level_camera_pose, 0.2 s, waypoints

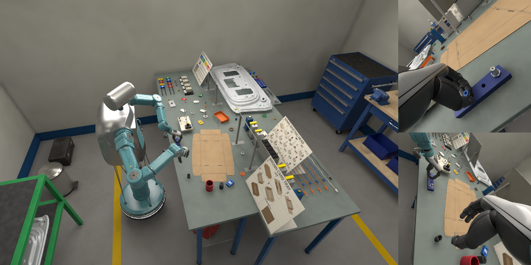R -110 1217 1014, -1 100 -1, 50 1 87, 45, tips 15 17 125, 24 76 125, 6 77 125. L -192 1431 1398, 0 100 -1, -97 0 -25, 10, tips 15 -34 124, 24 -59 126, 7 -60 125. Base. Camera 1466, 0 69 73, 100 0 0
R472804503499600499550501587045t500500500i500500500m500500500 L452858599500600499403500475010t500500500i500500500m500500500 B500500500

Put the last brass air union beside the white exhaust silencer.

R472804503500600499550501587044 L452858600501600499403501475000t501496498i500504499m500500499 B500499500
